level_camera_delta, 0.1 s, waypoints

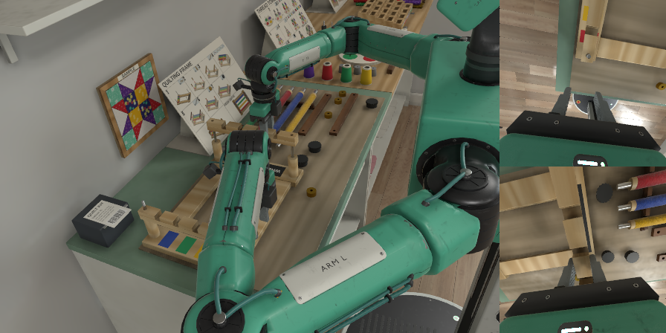R -18 694 1041, 0 100 0, 44 0 90, 28. L -50 666 643, 0 100 0, 46 0 89, 46. Base. Camera 1677, -6 61 79, 99 10 0

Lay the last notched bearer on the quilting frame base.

R500502500499499500472 L500500500500499500500 B500500500
